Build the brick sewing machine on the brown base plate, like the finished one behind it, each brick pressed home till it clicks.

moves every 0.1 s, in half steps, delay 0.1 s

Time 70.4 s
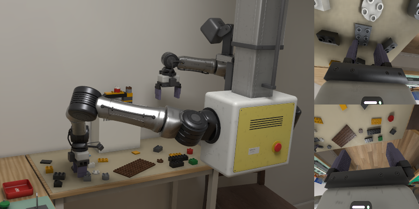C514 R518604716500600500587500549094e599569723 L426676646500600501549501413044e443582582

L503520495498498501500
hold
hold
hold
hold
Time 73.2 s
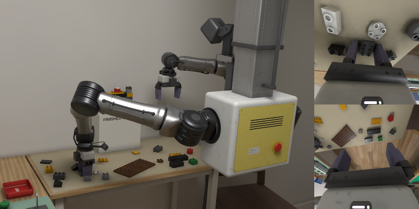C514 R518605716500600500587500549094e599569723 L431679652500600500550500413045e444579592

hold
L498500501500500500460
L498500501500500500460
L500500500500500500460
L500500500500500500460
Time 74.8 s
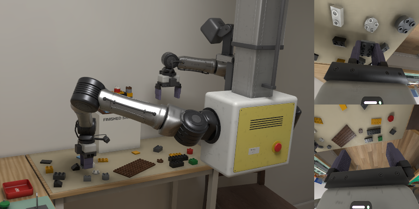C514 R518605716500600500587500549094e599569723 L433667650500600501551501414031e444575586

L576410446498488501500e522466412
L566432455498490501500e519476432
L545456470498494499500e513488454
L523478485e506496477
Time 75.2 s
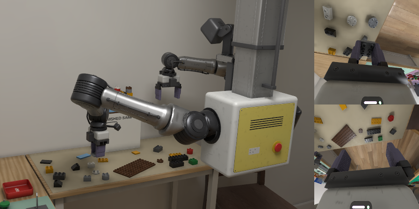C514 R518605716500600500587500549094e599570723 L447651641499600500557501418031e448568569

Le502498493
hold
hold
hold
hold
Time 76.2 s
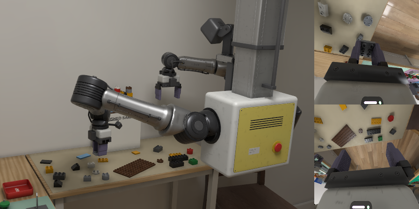C514 R518605716500600500587500549094e599569723 L448649638500600500560500420031e449568564

L493504477500486500500e505506475
L496506474500484500500
L498508471500482500500
L501512468500480500500e504528463
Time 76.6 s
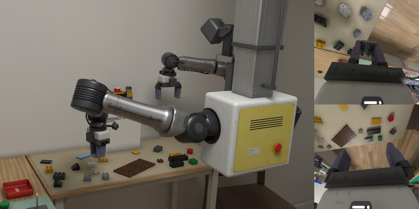C514 R518605716500600500587500549094e599570723 L447649633500600500568500427031e450570558

L505516469498478501500e501542462
L511520476498478501500e498564459
L514522483500480500500e497580463
L516522491500484500500e497588470
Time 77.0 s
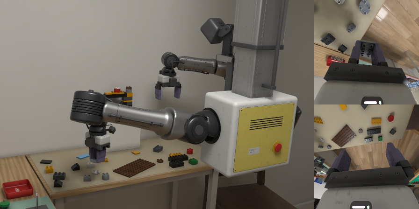C514 R518605716500600500587500549094e599570723 L448653627500600500579500438031e450579550

L518518497500488500500e499578482
L519516501500490500500e499568490
L520516504500490500500
L522518510500492500500
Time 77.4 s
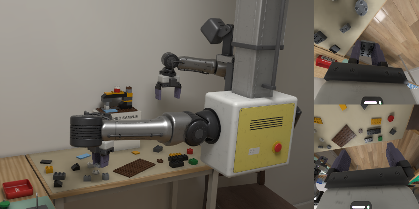C514 R518605716500600500587500549094e599570723 L451657626500600500585500447031e450595546

L527520513498492501500e493552512
L531518520500494500500e493550519
L535514525500496500500e492544528
L538514528500496500500e491542532
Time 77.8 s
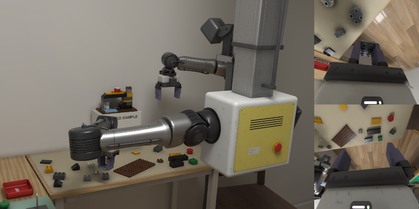C514 R518605716500600500587500549094e599570723 L457660629500600500587500452031e449606548

L541512533e489538541
L544510537e489536545
L546506541500502500500e487530554
L544502541500504500500e488524556
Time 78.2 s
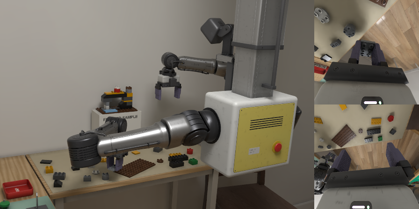C514 R518605716500600500587500549094e599569723 L466663636500600500588500453031e447614556

L544498543499506498500e486514558
L544494541499506498500e489512560
L543490539500506500500e489504560
L543490537502508499500e491494559
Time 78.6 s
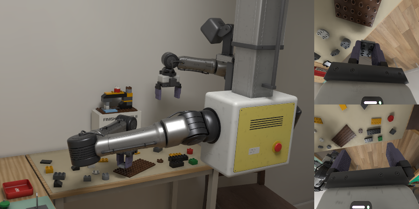C514 R518605716500600500587500549094e599569723 L475663645500600500587500450031e444618569

L538488535502508499500e492486557
L535486531500508500500e493486554
L532484530500508500500e495482554
L529484527500506500500e495478547
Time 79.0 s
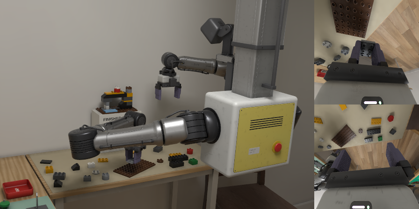C514 R518605716500600500587500549094e599569723 L483660652500600500584500445031e443616581

L525484522500506500500e495474539
L520486519499506498500e498476534
L517486516e497476526
L512486513500504500500e498476521
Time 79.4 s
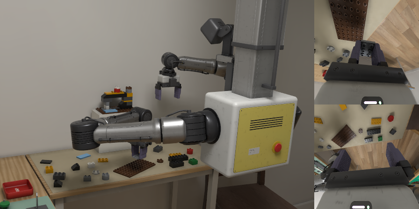C514 R518605716500600500587500549094e599570723 L489657657500600500581500441031e442611590

L512488511e500482521
L509490508500502500500e501482516
L506494507500502500500
L503496503
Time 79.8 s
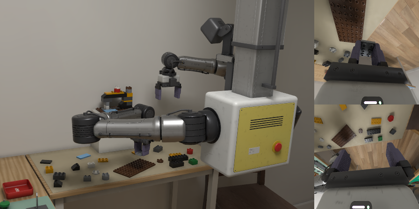C514 R518604716500600500587500549094e599569723 L491654659500600500580500440031e442607594

L502496501
hold
hold
hold
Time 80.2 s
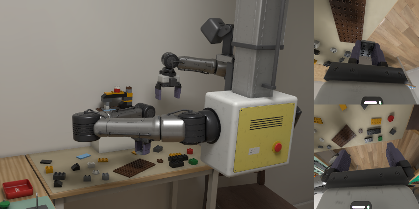C514 R518605716500600500587500549094e599569723 L492654660500600500579500439031e442606595

B505500502
B518500506
B533500510
B542499513
B540499512
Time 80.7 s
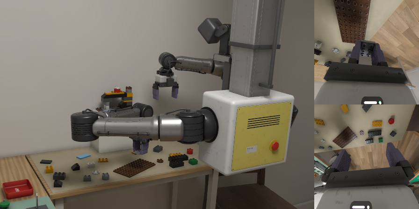C514 R513605720500600500586500550094e593569729 L488654663500600500580500440031e439606599

B528500509
B512500504
hold
hold
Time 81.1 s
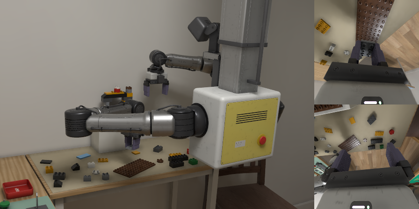C514 R503604730500600500585500553094e584569740 L479653673500600500582500442031e433606606

hold
hold
hold
hold
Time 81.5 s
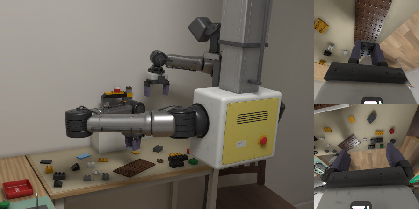C514 R504605729500600500585500553094e585569740 L480654672500600500582500442031e433606605

L513514515
L527530534
L544548558
L554562569500502500500
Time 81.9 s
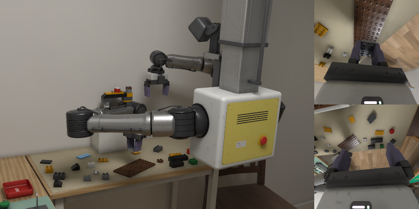C514 R504605729500600500585500553094e585569740 L483657675500600500582500442031e434608610

L546570557
L527570534
L510556512
L501538504
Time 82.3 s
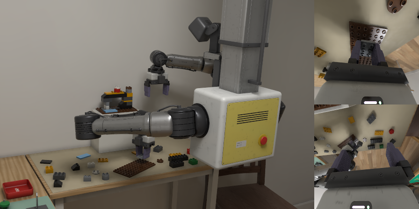C514 R504605730500600500585500553094e585569740 L492671686500600499581500442031e438617626

L500520500
hold
L500500500
hold
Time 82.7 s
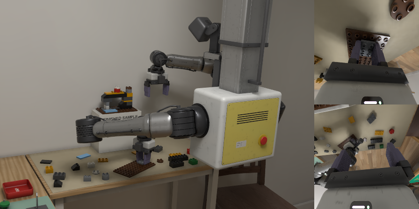C514 R504605729500600500585500553094e585569740 L493676687500600500581500442031e439620626

hold
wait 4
L498500499
L497500497
hold
